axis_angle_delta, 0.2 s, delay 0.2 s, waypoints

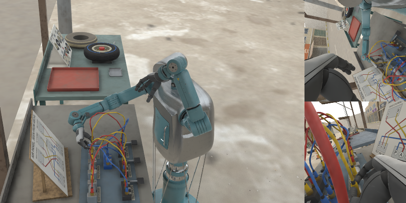R 550 -17 926, -64 56 -53, 65 76 3, 2, tips 18 34 106, 19 58 107, 6 45 63. L 387 277 1392, 58 5 -81, 0 100 6, 96, tips 15 12 123, 21 -106 124, 4 -106 125. Base. Camera 944 1572 2153, -37 -79 -49, -92 39 7

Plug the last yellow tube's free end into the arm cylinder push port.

right position: -0.1 0.0 -0.4; rotation: 0.86 -0.51 0.00 1.6; gripper: 0.1; thumb: 0.1 1.6 -0.8; index: 0.2 -1.5 -1.0; middle: 0.0 0.0 0.0
left position: 0.0 0.0 0.0
base: 0.0 0.1 0.0
